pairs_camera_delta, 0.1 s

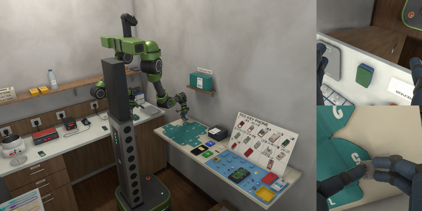R 256 145 2089, 7 91 42, -30 -38 88, 10, tips 0 -15 129, 12 13 131, -12 13 131. L -201 71 2117, 39 67 63, -64 69 -34, 126, tips 0 75 145, 12 -74 147, -12 -74 147. Base. Camera 1931, -6 -91 -41

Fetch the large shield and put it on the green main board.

R: position x=-3 y=+10 z=-28 rotation rx=+10.1 ry=+18.8 rz=+6.0 grip=-10 thumb thumb_x=+0 thumb_y=+4 thumb_z=-2 index index_x=+0 index_y=-4 index_z=-2 middle middle_x=+0 middle_y=-2 middle_z=-1 | L: position x=+0 y=+0 z=+0 rotation rx=+0.1 ry=+0.0 rz=+0.0 | base forward=+0 left=+0 turn_left=+0.0
